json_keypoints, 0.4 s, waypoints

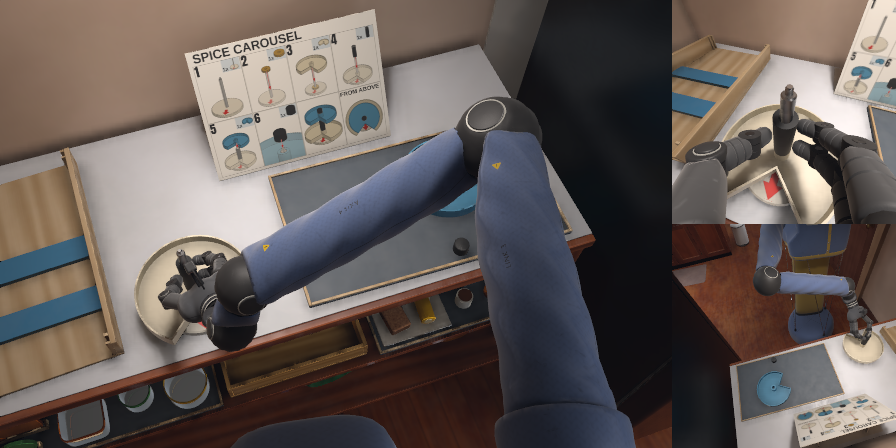R 709 182 138, 72 33 -62, 42 -91 0, 29, tips 0 -27 177, 15 25 179, -15 22 178. Base. Camera 74 -7 1339, 50 -7 -86, -15 -99 0
{"arm": {"points": [623.4, 142.3, 212.4, 699.2, 203.6, 138.3, 719.5, 159.5, 138.5], "thumb": [0.0, -27.2, 176.6], "index": [15.2, 25.4, 178.9], "middle": [-15.2, 22.5, 178.0]}, "base": [0.0, 0.0, 0.000]}

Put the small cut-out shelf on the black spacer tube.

{"arm": {"points": [604.7, 133.2, 239.0, 677.9, 200.4, 164.9, 703.8, 144.0, 165.3], "thumb": [0.0, -33.3, 176.7], "index": [15.2, 31.6, 178.1], "middle": [-15.2, 31.1, 177.9]}}
